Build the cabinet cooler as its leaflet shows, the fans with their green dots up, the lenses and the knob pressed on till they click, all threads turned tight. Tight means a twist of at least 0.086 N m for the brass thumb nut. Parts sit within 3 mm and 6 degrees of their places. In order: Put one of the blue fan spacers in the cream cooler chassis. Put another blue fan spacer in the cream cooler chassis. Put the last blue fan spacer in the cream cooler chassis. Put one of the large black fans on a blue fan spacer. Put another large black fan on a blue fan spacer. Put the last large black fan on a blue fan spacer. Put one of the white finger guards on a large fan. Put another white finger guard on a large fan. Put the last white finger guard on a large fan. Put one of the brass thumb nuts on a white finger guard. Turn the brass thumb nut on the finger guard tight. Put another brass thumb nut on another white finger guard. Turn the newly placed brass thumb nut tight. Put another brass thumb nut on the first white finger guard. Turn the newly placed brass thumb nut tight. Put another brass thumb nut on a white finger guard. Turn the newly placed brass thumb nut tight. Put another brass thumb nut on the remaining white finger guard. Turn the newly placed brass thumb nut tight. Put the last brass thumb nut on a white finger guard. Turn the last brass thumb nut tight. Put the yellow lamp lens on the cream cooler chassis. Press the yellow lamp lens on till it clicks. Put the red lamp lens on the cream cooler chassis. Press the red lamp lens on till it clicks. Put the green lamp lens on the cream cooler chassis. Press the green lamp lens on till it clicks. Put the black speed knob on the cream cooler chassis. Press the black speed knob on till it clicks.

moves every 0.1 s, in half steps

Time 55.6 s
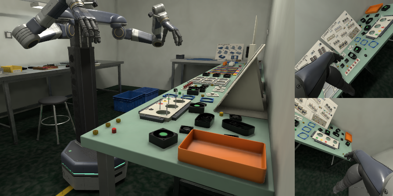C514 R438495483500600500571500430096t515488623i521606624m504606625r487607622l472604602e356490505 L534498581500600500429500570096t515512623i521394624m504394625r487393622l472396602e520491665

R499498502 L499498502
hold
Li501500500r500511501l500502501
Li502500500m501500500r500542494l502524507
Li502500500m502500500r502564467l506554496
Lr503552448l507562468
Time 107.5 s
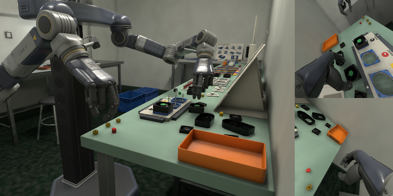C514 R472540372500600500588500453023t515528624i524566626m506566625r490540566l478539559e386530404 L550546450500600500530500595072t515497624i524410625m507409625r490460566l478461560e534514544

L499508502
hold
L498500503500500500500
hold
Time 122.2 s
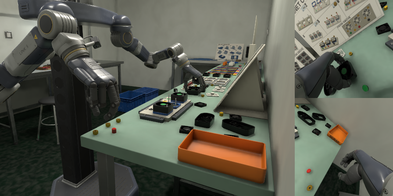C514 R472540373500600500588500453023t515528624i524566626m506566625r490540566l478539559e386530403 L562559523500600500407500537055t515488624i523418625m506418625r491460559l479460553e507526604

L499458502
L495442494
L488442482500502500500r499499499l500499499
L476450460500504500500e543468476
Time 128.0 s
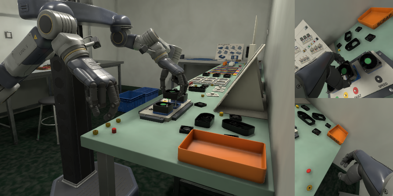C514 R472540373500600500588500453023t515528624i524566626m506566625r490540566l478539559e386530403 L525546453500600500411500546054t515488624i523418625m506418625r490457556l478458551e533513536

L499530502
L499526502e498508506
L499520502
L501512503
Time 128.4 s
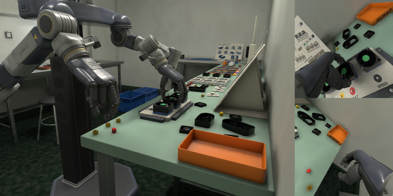C514 R472540373500600500588500453023t515528624i524566626m506566625r490540566l478539559e386530404 L525552453500600500411500546054t515488624i523418625m506418625r490457556l478458551e532515537

hold
L499500502
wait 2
Lt501488499i500506500m500506499
Lt500501500i500501500m500501500
Lt500502500i500498500m500499500
Lt500502500i500497500m500497500
Lt500503500i500496500m500496500
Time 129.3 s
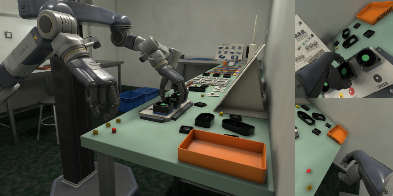C514 R472540373500600500588500453023t515528624i524566626m506566625r490540566l478539559e386530404 L525553453500600500411500546060t514491624i524416626m506416626r490457556l478458551e532516537

Lt500505500i500495500m500495500r500501502l500501501
Lt500504500i500497500r500502506l501502505
Lt501502500m500498500r500501504l500501503
L499484504r500503504l501502505
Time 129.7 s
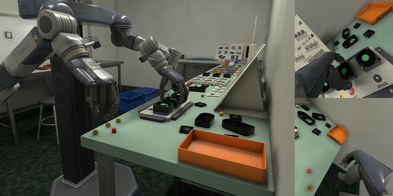C514 R472540373500600500588500453023t515528624i524566626m506566625r490540566l478539559e386530404 L525553453500600500411500546067t515495624i524412626m506412626r490459560l478459554e532516537

L499458504500498500500r500501505l500500503
L503446507t500491500i500507500m500508500r500501506l501501505
L507450512500496500500t500488500i500511500m500512500
L521462529500494500500t500488500i500511500m500512500e511480520
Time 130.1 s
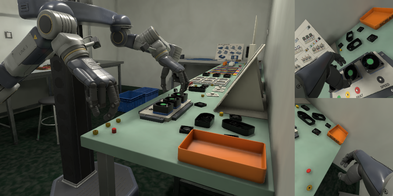C514 R472540373500600500588500453023t515528624i524566626m506566625r490540566l478539559e386530404 L526543455500600500410500544050t515486624i524420626m506421626r490460566l479461559e533512536

L542478555500492500500t500490500i500512500m500512500e515490553
L559488574500490500500t500491500i500506500m500506500e513502577
L564498584499490502500t500498500i500506500m500505500e505510585
L565504585500490500500t500497500e499514591
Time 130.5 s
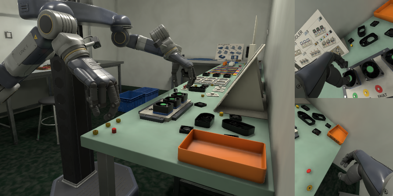C514 R472540373500600500588500453023t515528624i524566626m506566625r490540566l478539559e386530403 L539541471500600499407500537034t515478625i524429626m506429626r490460566l479461560e535511552

L565504585500490500500i500503499m500503499e493510589
L565504585500488500500t500492499i500505499m500505499r500499498l500500498e488508586
L567506587500488500500t500498500i501500500m500500499r500499500l500501500e483508583
L567506587500490500500i500499500m500499500e478508579
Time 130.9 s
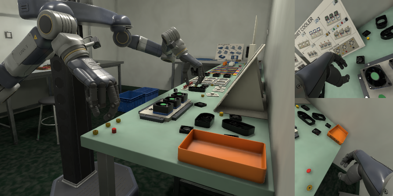C514 R472540373500600500588500453023t515528624i524566626m506566625r490540566l478539559e386530404 L552542487500600499405500530025t515473624i524433625m506433625r490459565l479461559e533514571

L567504587500490500500r500500501l500500501e474506570
L565502585500488500500e472506566
L565504585500488500500t500501500e472504559
L566506584501490498500e472504551
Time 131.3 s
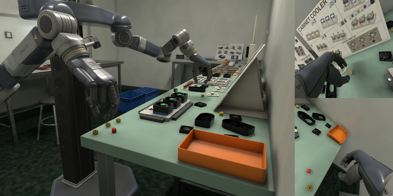C514 R472540373500600500588500453023t515528624i524566626m506566625r490540566l478539559e386530404 L569543509499600499402499521029t515475625i524431625m506431625r490459566l479461560e526515587

L566504584501490498500e474504542
L565504585500488500500e474502538
L565504585500488500500e476500535
L565504585500490500500e481498528
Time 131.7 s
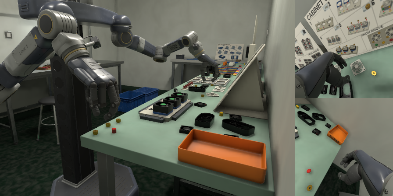C514 R472540373500600500588500453023t515528624i524566626m506566625r490540566l478539559e386530404 L584545527499600500401499513029t515476624i524431625m506431625r490459566l479461560e521515596

L565504585501490498500e484496523
L565502585501488498500e488494518
L566502584498488499500e492496512
L566504584498490499500e497492508
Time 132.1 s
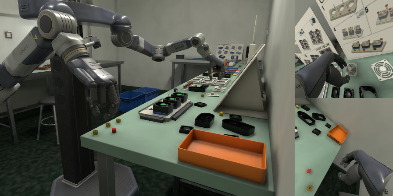C514 R472540373500600500588500453023t515528624i524566626m506566625r490540566l478539559e386530404 L599546546499600499400499504029t515476624i524431625m506431625r490459566l479461560e518514600

L565504585501490498500e502488504
L559506576501490498500e504494498
L548514561501490498500e506496495
L531516540
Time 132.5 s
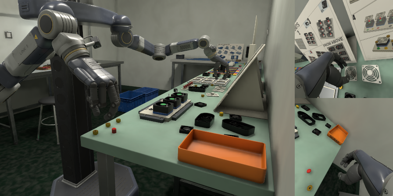C514 R472540373500600500588500453023t515528624i524566626m506566625r490540566l478539559e386530404 L611548560499600500400499498029t515476624i524431625m506431625r490459566l479461560e519512600

L512512518
hold
L497502501500498500500
hold
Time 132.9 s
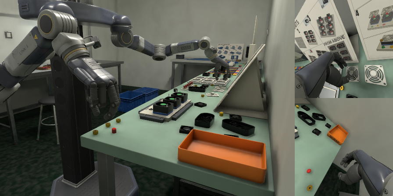C514 R472540373500600500588500453023t515528624i524566626m506566625r490540566l478539559e386530404 L613550563499600500400499496029t515476624i524431625m506431625r490459566l479461560e519513600

hold
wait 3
L497498498
hold
hold
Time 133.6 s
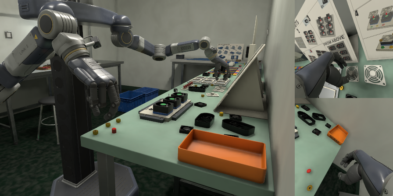C514 R472540373500600500588500453023t515528624i524566626m506566625r490540566l478539559e386530404 L612550562499600500400499496029t515476624i524431625m506431625r490459566l479461560e519513600

hold
L498518499501500498500
L497536498
L497540498
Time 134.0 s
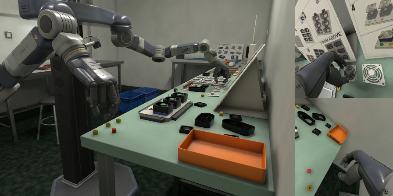C514 R472540373500600500588500453023t515528624i524566626m506566625r490540566l478539559e386530404 L612555562500600500400500497029t515476624i524431625m506431625r490459566l479461560e518515599

L498534499
L499524502
L497516501
L497508501
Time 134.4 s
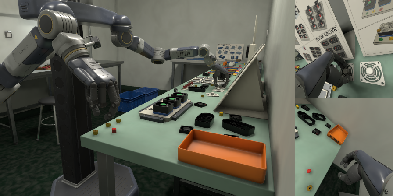C514 R472540373500600500588500453023t515528624i524566626m506566625r490540566l478539559e386530404 L612560562500600500400500496029t515476624i524431625m506431625r490459566l479461560e517519598

hold
hold
Lt500495500i500504500m500504500
hold
Lt500494500m500504500
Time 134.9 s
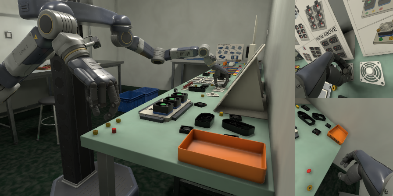C514 R472540373500600500588500453023t515528624i524566626m506566625r490540566l478539559e386530404 L612560562500600500400500496023t515472625i524435625m506434625r490459566l479461560e517519598

L499500502t500495500i500504500m500504500
Lt500495500m500504501
Lt500495499i500504500m500504500
Lt500495500i500504501m500499500
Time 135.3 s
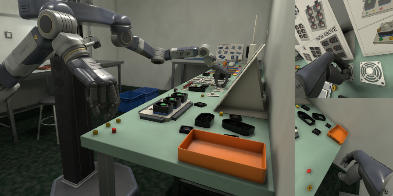C514 R472540373500600500588500453023t515528624i524566626m506566625r490540566l478539559e386530404 L612560562500600500400500496014t515467624i524438625m506438626r490459566l479461560e517519598

Lt500495500m500499500
Lt500501500i500505500
Li500507500
Lt500495499i500504499m500502499
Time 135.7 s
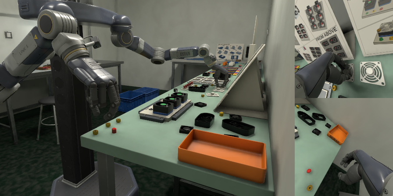C514 R472540373500600500588500453023t515528624i524566626m506566625r490540566l478539559e386530404 L612560562500600500400500496013t515468625i524443626m506437626r490459566l479461560e517519598

Lt501488497i499503498m500504498r500500497l500500498
Lt501485496i499502498m500505498l501500497
Li499504498r500500497
Lt501489497r500500497l501499497
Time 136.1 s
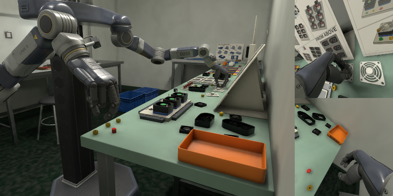C514 R472540373500600500588500453023t515528624i524566626m506566625r490540566l478539559e386530404 L612560562500600500400500496010t515465624i524442625m506438625r490459563l479461557e517519598

hold
Lr500500497l500500498
L499484502r500500497l500500498
L499458502e505476506
